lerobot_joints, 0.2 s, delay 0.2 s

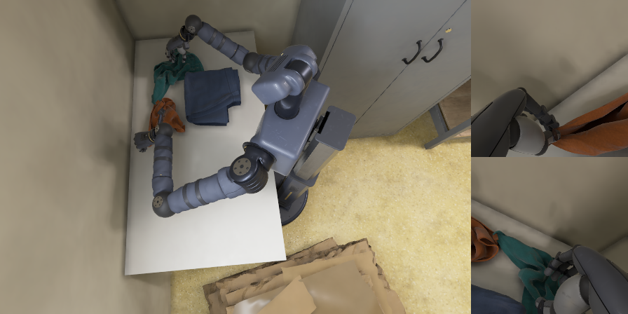R joints 48 18 -15 81 38 -88 -4, 663 -197 962, -4 11 -99, 93 37 0, 36, tips 15 21 124, 21 72 125, 4 72 125, -13 72 122, -28 74 109. L joints 61 42 -79 101 21 -83 93, 608 225 866, 17 4 -98, -86 -48 -17, 0, tips 17 -38 124, 21 -52 126, 8 -52 126, -12 -47 122, -28 -49 109. Torso joints 692. Base. Camera -16 444 2025, 17 -28 -94, -89 -46 -2
{"right_j1.pos": 48.1, "right_j2.pos": 17.8, "right_j3.pos": -14.5, "right_j4.pos": 80.8, "right_j5.pos": 38.2, "right_j6.pos": -87.8, "right_j7.pos": -3.7, "right_grip.pos": 37, "right_thumb_x.pos": 15.2, "right_thumb_y.pos": 21.4, "right_thumb_z.pos": 124.1, "right_index_x.pos": 20.8, "right_index_y.pos": 72.5, "right_index_z.pos": 125.3, "right_middle_x.pos": 4.0, "right_middle_y.pos": 71.9, "right_middle_z.pos": 125.1, "right_ring_x.pos": -12.6, "right_ring_y.pos": 72.2, "right_ring_z.pos": 121.5, "right_little_x.pos": -27.8, "right_little_y.pos": 74.4, "right_little_z.pos": 109.1, "left_j1.pos": 61.4, "left_j2.pos": 42.2, "left_j3.pos": -79.3, "left_j4.pos": 101.3, "left_j5.pos": 20.6, "left_j6.pos": -82.5, "left_j7.pos": 93.3, "left_grip.pos": 0, "left_thumb_x.pos": 16.9, "left_thumb_y.pos": -37.7, "left_thumb_z.pos": 124.4, "left_index_x.pos": 21.4, "left_index_y.pos": -52.0, "left_index_z.pos": 126.2, "left_middle_x.pos": 8.2, "left_middle_y.pos": -52.4, "left_middle_z.pos": 126.2, "left_ring_x.pos": -12.1, "left_ring_y.pos": -47.4, "left_ring_z.pos": 121.8, "left_little_x.pos": -28.0, "left_little_y.pos": -49.2, "left_little_z.pos": 109.1, "t1.pos": 691.7, "forward.pos": 0.0, "left.pos": 0.0, "turn_left.pos": 0.0}

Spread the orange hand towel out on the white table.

{"right_j1.pos": 48.3, "right_j2.pos": 17.9, "right_j3.pos": -14.5, "right_j4.pos": 80.6, "right_j5.pos": 38.3, "right_j6.pos": -87.8, "right_j7.pos": -3.7, "right_grip.pos": 38, "right_thumb_x.pos": 15.1, "right_thumb_y.pos": 21.5, "right_thumb_z.pos": 124.0, "right_index_x.pos": 20.8, "right_index_y.pos": 72.6, "right_index_z.pos": 125.4, "right_middle_x.pos": 4.0, "right_middle_y.pos": 71.9, "right_middle_z.pos": 125.1, "right_ring_x.pos": -12.2, "right_ring_y.pos": 72.0, "right_ring_z.pos": 121.4, "right_little_x.pos": -27.7, "right_little_y.pos": 74.5, "right_little_z.pos": 109.0, "left_j1.pos": 61.4, "left_j2.pos": 48.8, "left_j3.pos": -80.8, "left_j4.pos": 106.4, "left_j5.pos": 21.2, "left_j6.pos": -78.0, "left_j7.pos": 92.0, "left_grip.pos": 0, "left_thumb_x.pos": 22.0, "left_thumb_y.pos": -81.3, "left_thumb_z.pos": 98.1, "left_index_x.pos": 18.2, "left_index_y.pos": -24.5, "left_index_z.pos": 111.7, "left_middle_x.pos": 4.8, "left_middle_y.pos": -38.0, "left_middle_z.pos": 118.2, "left_ring_x.pos": -12.1, "left_ring_y.pos": -47.3, "left_ring_z.pos": 121.8, "left_little_x.pos": -27.7, "left_little_y.pos": -49.9, "left_little_z.pos": 109.1, "t1.pos": 690.6, "forward.pos": -0.1, "left.pos": 0.0, "turn_left.pos": 0.0}
